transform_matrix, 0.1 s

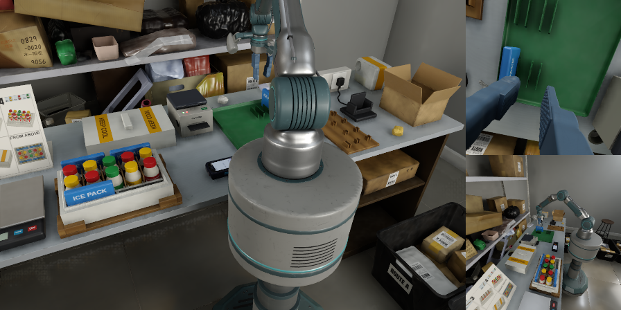R 673 -116 201, -1 0 -100, -13 99 0, 32. Base. Camera -651 340 790, 79 -21 -58, -25 -97 1
matrix: -0.992 -0.127 -0.008 0.673 -0.127 0.992 0.003 -0.116 0.008 0.004 -1.000 0.201; gripper: 0.032
base: 0.000 0.000 0.000

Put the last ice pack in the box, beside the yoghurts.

matrix: -0.987 -0.163 0.002 0.701 -0.163 0.987 -0.001 -0.157 -0.002 -0.002 -1.000 0.183
